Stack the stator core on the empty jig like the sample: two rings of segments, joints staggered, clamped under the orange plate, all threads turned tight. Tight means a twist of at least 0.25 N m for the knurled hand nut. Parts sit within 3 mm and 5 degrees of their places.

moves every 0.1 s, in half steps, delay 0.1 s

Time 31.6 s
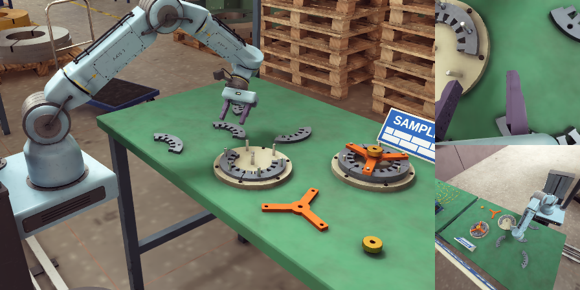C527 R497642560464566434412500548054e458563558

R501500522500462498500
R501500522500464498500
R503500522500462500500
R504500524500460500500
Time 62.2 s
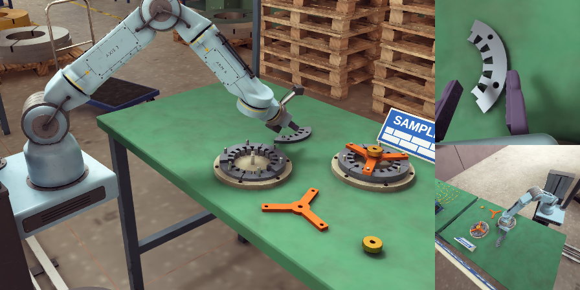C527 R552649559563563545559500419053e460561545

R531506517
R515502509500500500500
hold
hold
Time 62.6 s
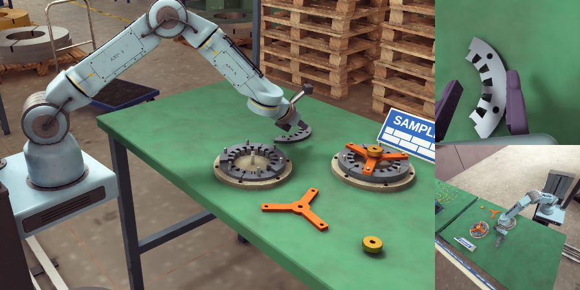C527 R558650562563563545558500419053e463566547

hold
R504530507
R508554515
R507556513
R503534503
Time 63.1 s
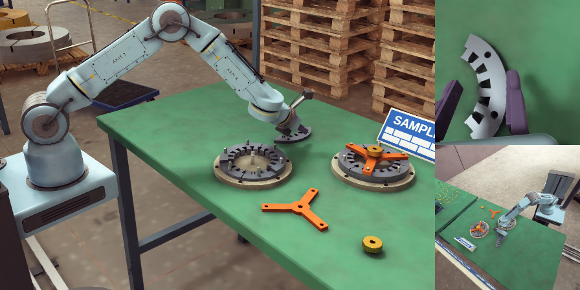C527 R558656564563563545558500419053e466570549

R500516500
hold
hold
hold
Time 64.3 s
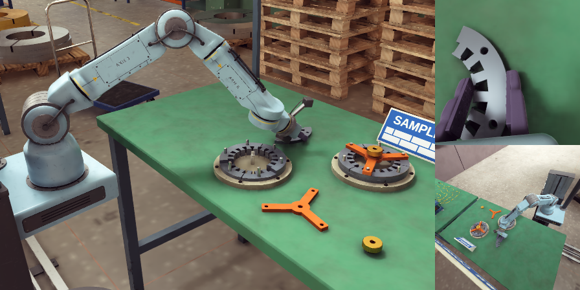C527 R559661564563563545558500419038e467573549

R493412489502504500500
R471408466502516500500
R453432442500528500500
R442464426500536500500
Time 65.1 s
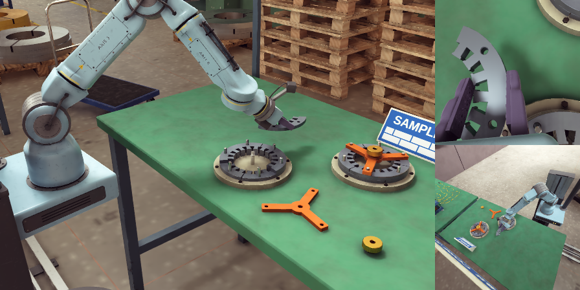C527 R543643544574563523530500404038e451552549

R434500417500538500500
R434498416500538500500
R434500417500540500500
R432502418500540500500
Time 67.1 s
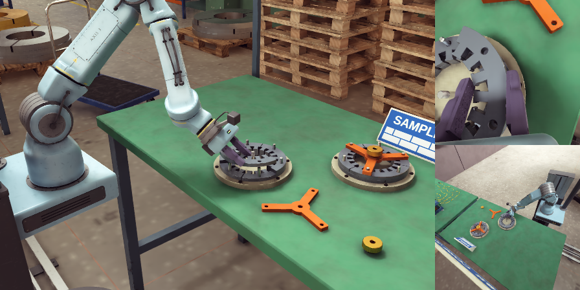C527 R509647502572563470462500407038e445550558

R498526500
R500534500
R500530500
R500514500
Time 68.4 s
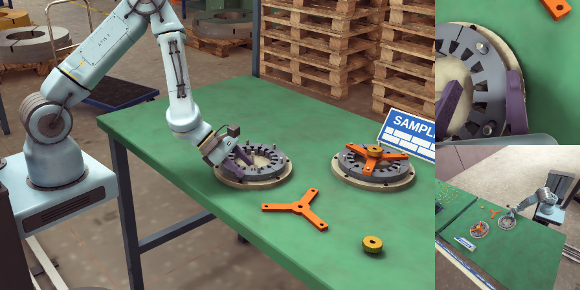C527 R509655502572563470462500408054e451556559

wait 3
R501462498
R503428489500498500488e448436465
R520432464502490500500
R544462437500482500500
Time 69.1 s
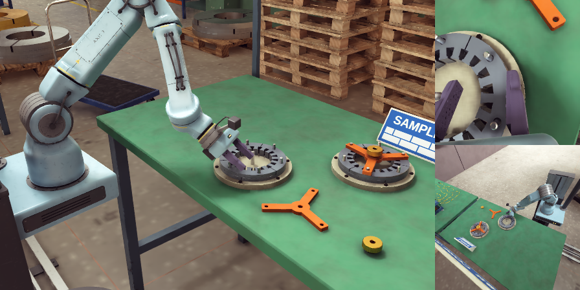C527 R510647501572563471463500407052e446550556

R560484419500476500500
R558494418500474500500
R561500413500472500500
R558508420500474500500
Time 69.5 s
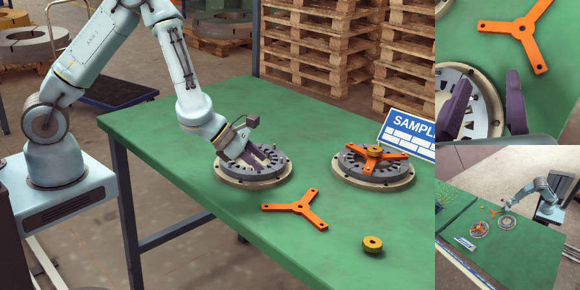C527 R521642486576563482478500403042e449547535

R547524433502478500500
R534540453502484500500
R520542474500490500500
R508532492
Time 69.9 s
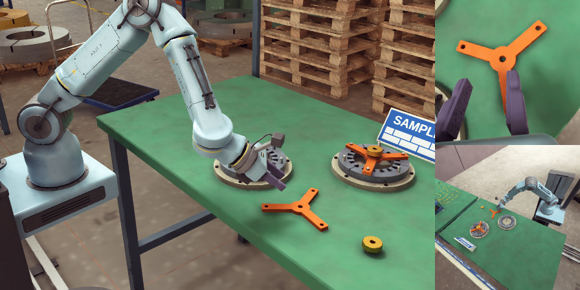C527 R531647471577563495494500400042e457555518

R501516498
R500506500
hold
hold
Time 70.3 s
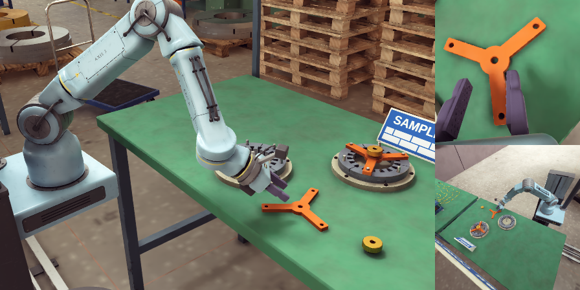C527 R532651470577563497495500400042e460559516

R508528506
R516552513
R515554511500498500500
R505534503
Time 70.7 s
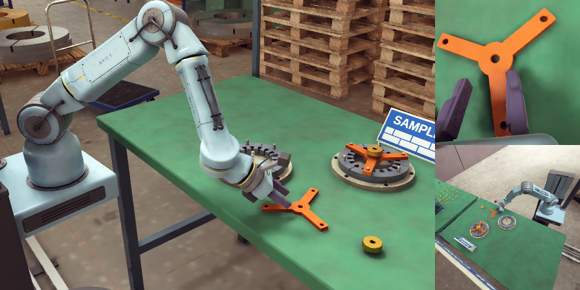C527 R534658472577563497496500400042e463563517

R500516498500500498500
hold
hold
hold
R500500502500500500468
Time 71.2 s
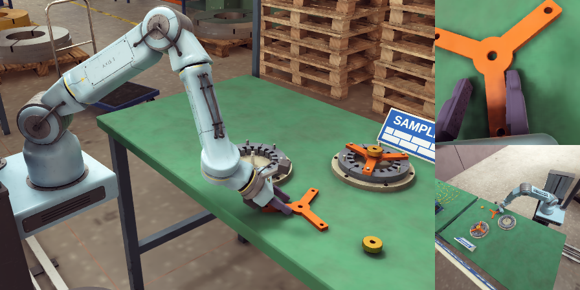C527 R535661472578563497496500400042e466566517

hold
R500500500
hold
hold
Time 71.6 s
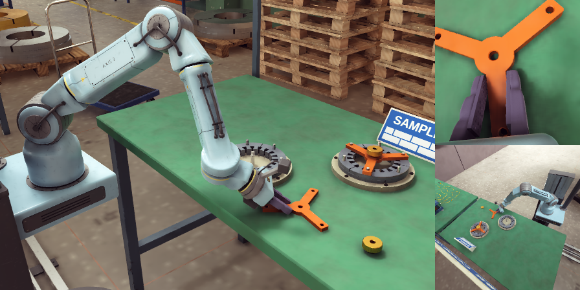C527 R535661472578563497496500400022e466566517

hold
R500476500
R499432504500498500500
R491406523500490500500
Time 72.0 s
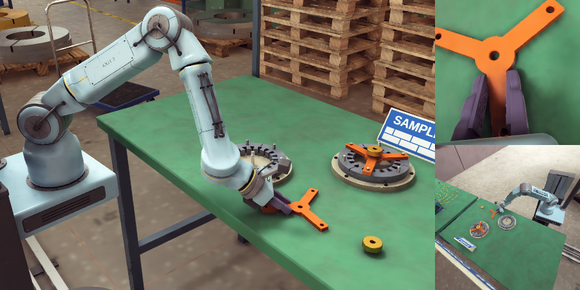C527 R535660472578563497496500400021e465565517

R477414547500480498500
R468446570501470498500
R465474583501464498500
R464494585500462500500
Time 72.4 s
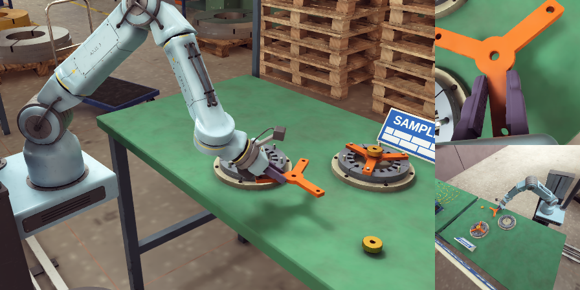C527 R530644481577563508510500400021e454552520

R460500586500462500500
R460500586501462498500
R460500586501462498500
R463500583502464500500
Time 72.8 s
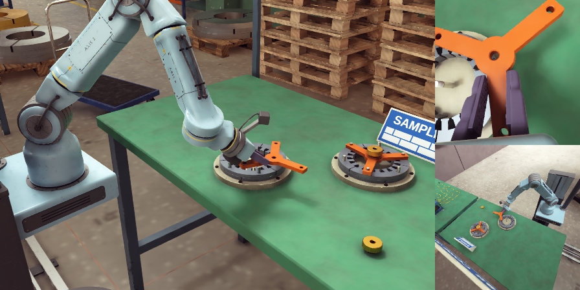C527 R522643499572563529537500407021e450547522

R466498570502470500500
R475498556502476500500
R481498540500482500500
R491500521500490500500
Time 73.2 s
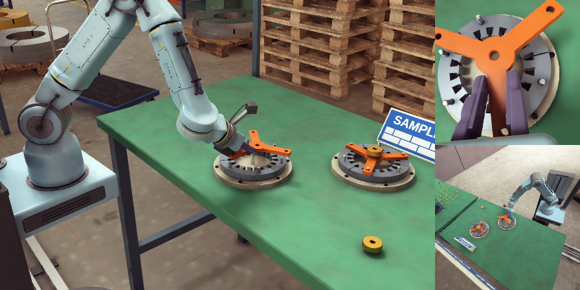C527 R515643514564563544557500418021e447545525

R494500510501496498500
hold
R498498500502498500500
hold
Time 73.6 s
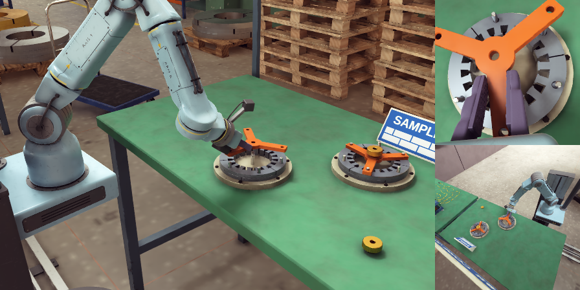C527 R513643517562563547561500421021e447544526

R500498500
hold
R500502500503502497500
R498508500505506495500
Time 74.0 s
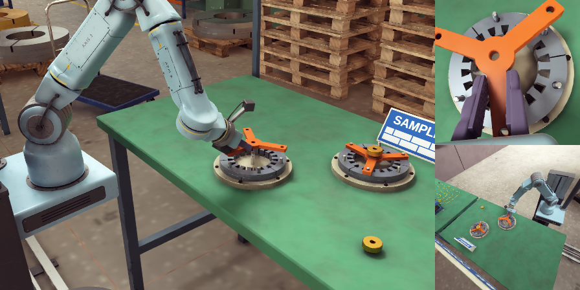C527 R513643517561563548562500421021e447545525

R498514499
R498516500503502497500
R500516500
R500516500
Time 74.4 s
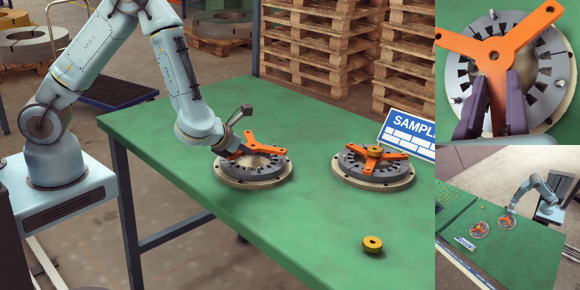C527 R513646517564561547559501419021e449546524

R498516500
R500518500
R500520500
R500520500
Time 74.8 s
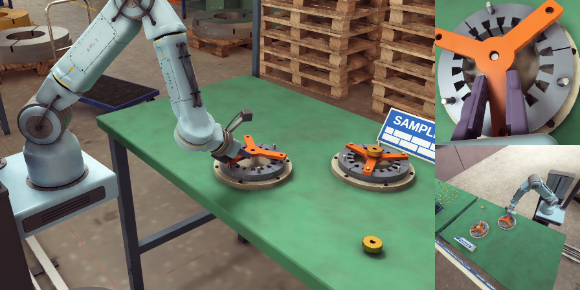C527 R513649517564560548560501420022e452549524

R500510500
R500502500
hold
hold
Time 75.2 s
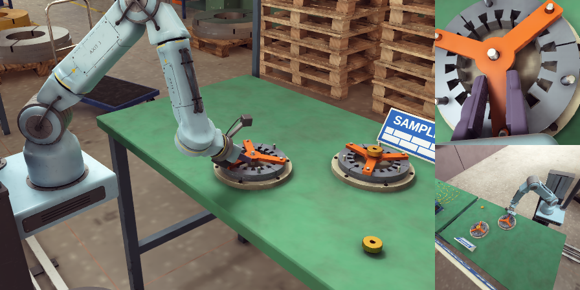C527 R513652517564560548560500420021e454551523

R500500500500502500515
hold
hold
hold
hold
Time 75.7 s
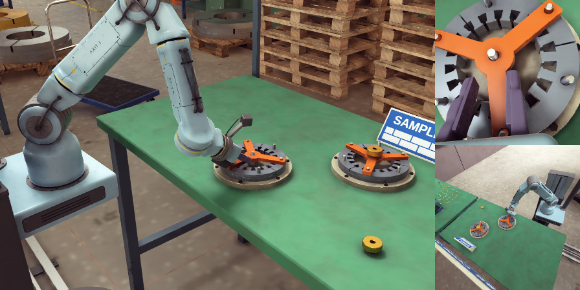C527 R513652517564560548559500420037e454551524

hold
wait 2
R506464492500502502519
R516432480500506502500
R535444448498516500500
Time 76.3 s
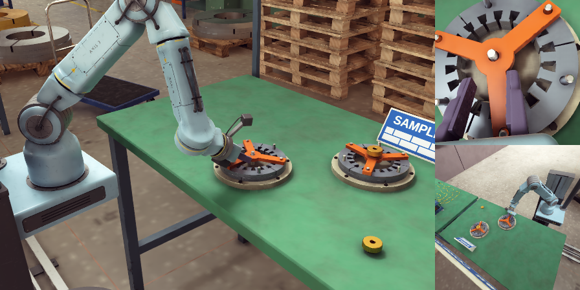C527 R514650517564561547559501419037e452549524

R554484421498528500500
R563504406498534500500
R562506402500534500500
R564508402500534502500
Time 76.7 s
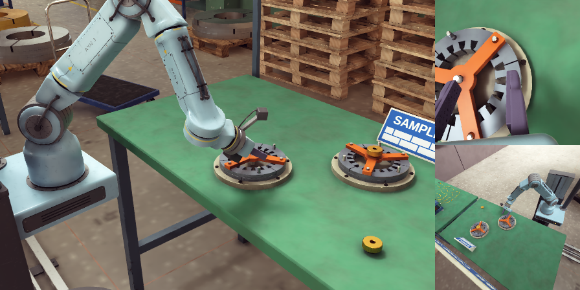C527 R524643502571561535544500410056e451548521

R564510400499534502500
R562510400498534500500
R562510402498534500500
R562510402498536500500
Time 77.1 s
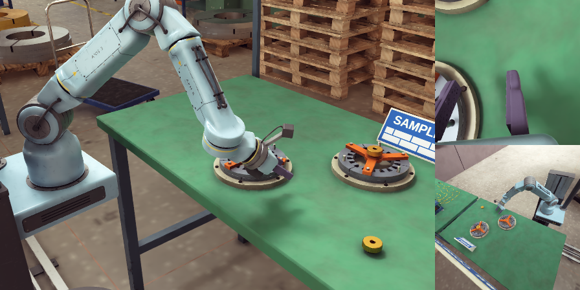C527 R537645481576562516520501402056e458556516

R562510402498536500500
R560510403500534502500
R560510403500534502500
R562510400500534500500
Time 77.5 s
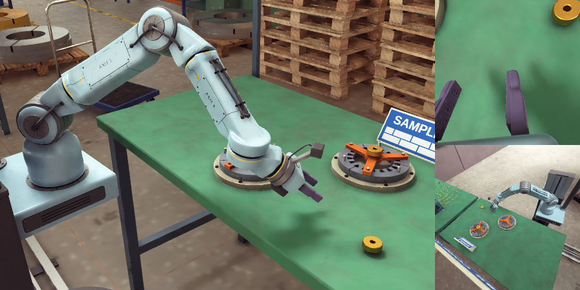C527 R551647460577564496495500400056e466567510

R561510405498534500500
R551508415498530500500
R546508427500526500500
R534506446500518500500
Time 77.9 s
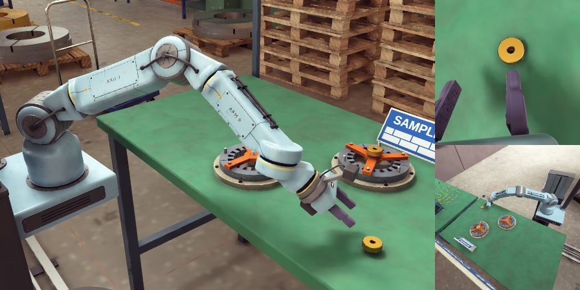C527 R563649440573564478471500404056e472582503

R521504468500512500500
R511500485
hold
hold
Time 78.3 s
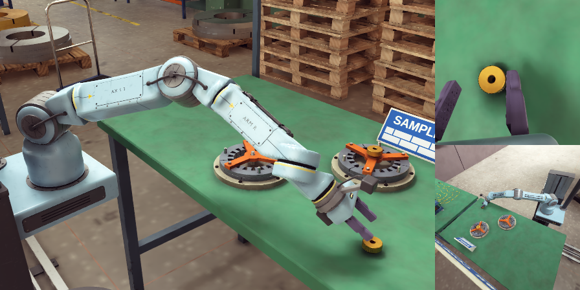C527 R568650432570565471461500408056e475592499

hold
R511522501
R519542501498500500500
R515544501
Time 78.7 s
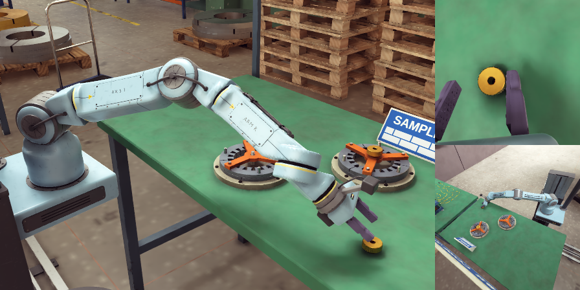C527 R569651432571564471462500408056e475593499

R504528501
R500522500
R500522500
R500514500
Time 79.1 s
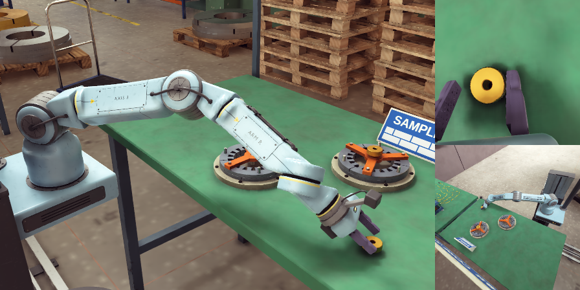C527 R571659432570564470462499408056e477599498

hold
hold
hold
R500500500500500500472
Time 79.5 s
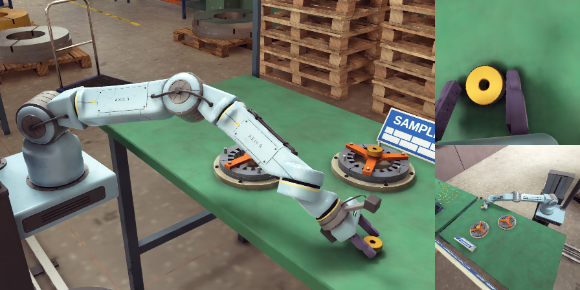C527 R571661432570564470461499408056e477600498

hold
hold
hold
hold
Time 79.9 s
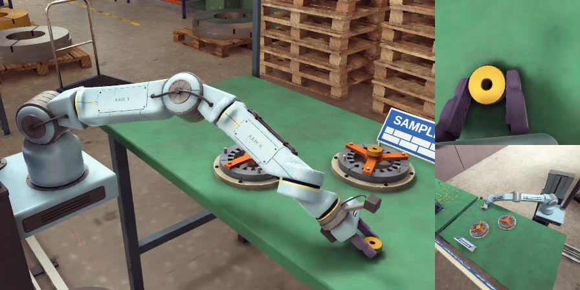C527 R571661432570564470461499408040e477600498

hold
R497476503
R494434508
R485412524
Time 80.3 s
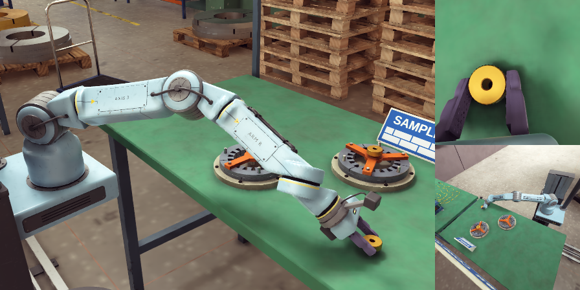C527 R571657433570564470462499408039e477599498

R467426549
R454456573
R447480585
R446498588
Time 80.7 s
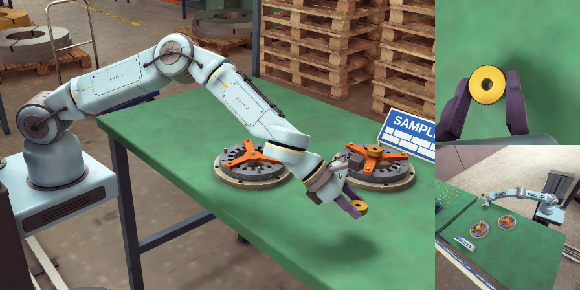C527 R563644444571564470462499408039e473581509

R442502591
R442502591
R442502589
R442502591500502500500
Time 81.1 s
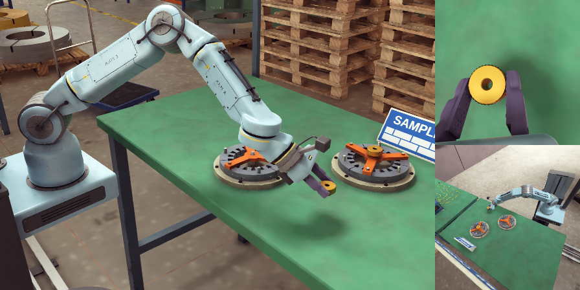C527 R551644464571564470462499408039e467567524

R444500590
R442502591
R442500591
R444500590
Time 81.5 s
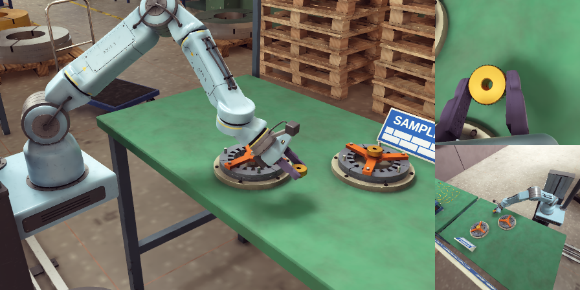C527 R538644483571564470461499408039e461561544

R444500590
R444500588
R446502588
R448502583
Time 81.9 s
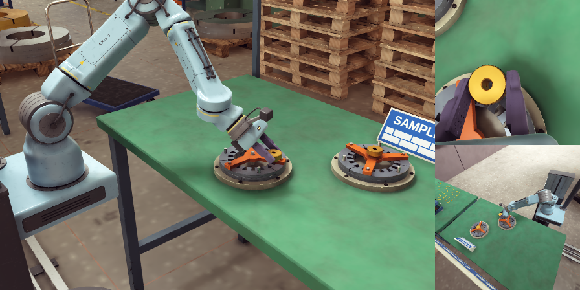C527 R526644502571564470461499408039e451558563

R454500573
R465500552
R478500534
R487500522
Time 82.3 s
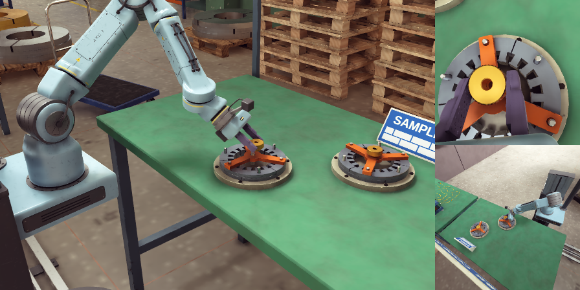C527 R517644516570564470461499408039e441557576

R493500512
R497500505
hold
hold
R500508502
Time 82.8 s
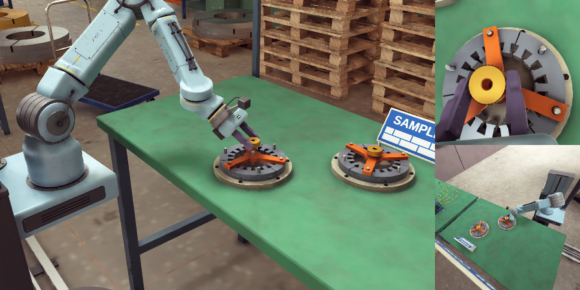C527 R516644518570564470461499408039e439557579

R500516502
R500518502
R500512500
R500508500
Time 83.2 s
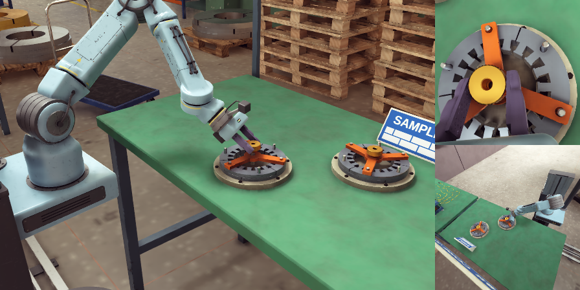C527 R516647518570564470461499408039e440560580

R500506502
hold
hold
R497502503500524500500
R493502504500548500500
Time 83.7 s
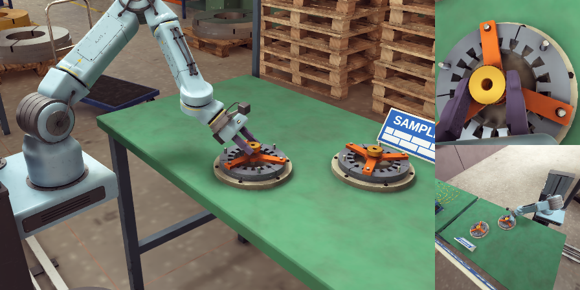C527 R516647518570564469460499409039e441561581

R491502504502558500500
R491504506502556500500
R492504508502558500500
R492504508502558501500
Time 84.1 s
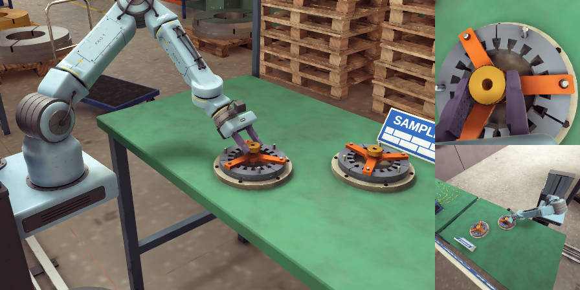C527 R514647519550564442425499434039e437565589

R494504508502558501500
R494504510500554500510
R498504507500534500509
hold
